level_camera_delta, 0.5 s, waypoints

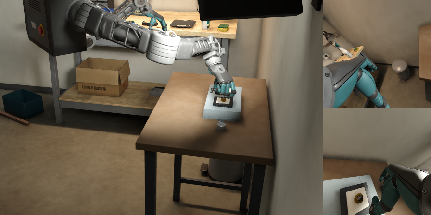R 263 647 1491, 0 100 -1, 53 -1 -85, 30, tips 16 16 107, 16 78 108, 7 44 73, -10 41 65. L -19 553 2159, 0 100 0, -82 0 -57, 96, tips 15 12 123, 21 -106 124, 4 -106 125, -13 -107 122. Base. Camera 740, 0 42 91, 100 -1 0

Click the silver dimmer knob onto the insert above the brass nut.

R481555396500494501501t499500500i500500500m500500501r500500502 L500500500500500500500 B500500500
